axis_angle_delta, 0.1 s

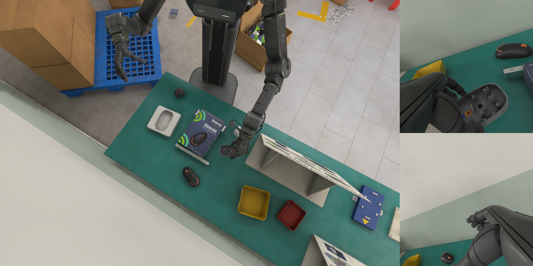R 511 -227 1133, 36 86 -36, 92 -38 3, 81, tips 13 -10 103, 18 89 104, 3 90 105, -11 90 102, -24 88 86. L 655 246 850, 6 -26 -96, -98 -19 -1, 35, tips 13 -8 105, 13 -73 105, 5 -37 53, -9 -35 47, -18 -35 43. Base. Camera 889 151 1776, -29 -9 -95, -27 96 -1

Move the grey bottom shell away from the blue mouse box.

right position: 0.0 0.0 0.0; rotation: 0.28 -0.94 0.21 0.1
left position: 0.2 0.2 -3.0; rotation: 0.30 -0.76 0.57 1.1; gripper: 1.9; thumb: 0.1 -1.4 -0.1; index: 0.1 1.3 0.0; middle: 0.0 0.0 0.1; ring: 0.0 0.0 0.0; little: 0.0 0.0 0.0
